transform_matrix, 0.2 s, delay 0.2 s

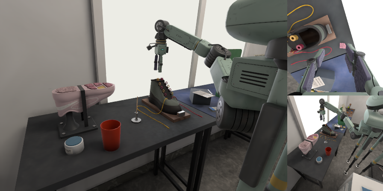R 800 -116 214, 4 0 -100, 93 -37 3, 52. Base. Camera 15 479 383, 80 -50 -34, -52 -85 3
matrix: 0.369 0.929 0.036 0.800 0.929 -0.369 0.001 -0.116 0.014 0.033 -0.999 0.214; gripper: 0.052
base: 0.000 0.000 0.000

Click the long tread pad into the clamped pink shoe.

matrix: 0.102 0.994 0.033 0.824 0.995 -0.102 -0.004 -0.169 -0.001 0.033 -0.999 0.137; gripper: 0.054
